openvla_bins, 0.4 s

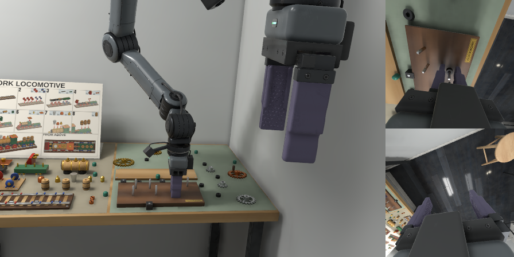R 96 4 371, -7 96 28, 2 28 -96, 94. L -52 190 1082, -7 96 28, 12 29 -95, 24. Base. Camera 514, 7 -96 -28

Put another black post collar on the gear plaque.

128 128 128 128 128 128 255 129 113 124 128 128 128 66 128 128 128
